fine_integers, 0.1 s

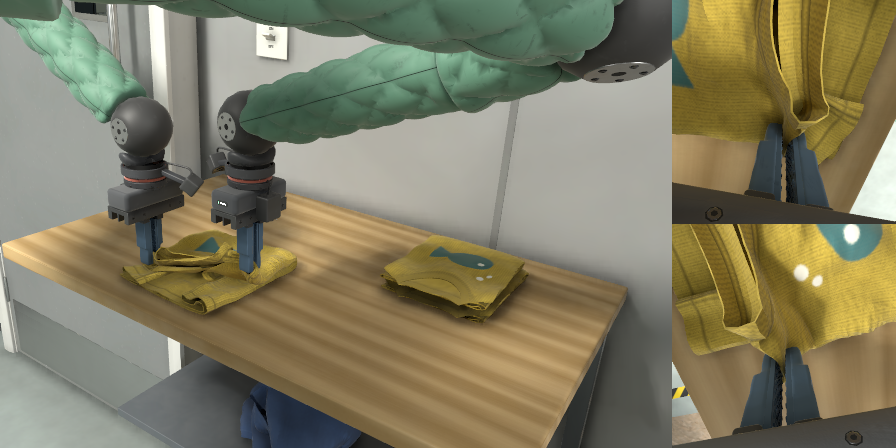R 623 -93 879, -1 0 -100, 100 1 -1, 5. L 589 89 848, 0 0 -100, -100 -1 0, 6. Base. Camera -13 -658 1283, 78 51 -37, 56 -82 5
62287,-9254,87940,-22124,-22261,70,540,58912,8855,84838,-22268,22148,-19,576,0,0,0

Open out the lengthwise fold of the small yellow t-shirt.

62267,-9264,87954,-22128,-22266,66,593,58716,8861,84517,-22244,22137,-48,2081,4,7,0
